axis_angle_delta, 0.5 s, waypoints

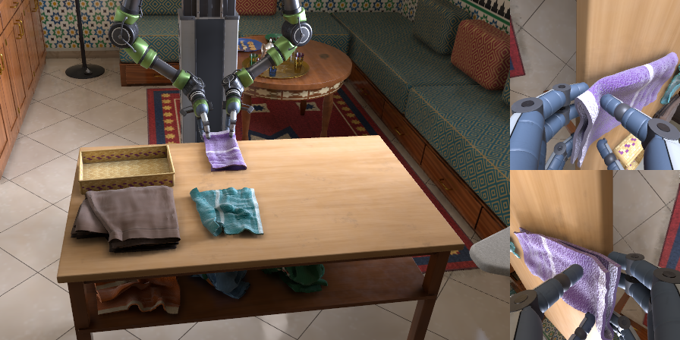R 305 -53 21, 63 15 -76, -77 1 -64, 26, tips 0 -22 145, 12 22 146, -12 22 146. L 306 39 24, 63 -16 -76, 77 -1 64, 12, tips 0 14 143, 12 -15 145, -12 -15 145. Base. Camera 2204 -292 1036, -83 19 -52, 19 98 5

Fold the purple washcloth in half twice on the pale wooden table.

right position: -0.2 0.0 0.0; gripper: 1.7; thumb: 0.0 0.3 0.1; index: 0.0 -0.6 0.1; middle: 0.0 -0.6 0.1
left position: -0.2 0.0 0.0; gripper: 0.8; thumb: 0.0 -0.3 0.0; index: 0.0 0.3 0.0; middle: 0.0 0.3 0.0
base: 0.0 0.0 0.0
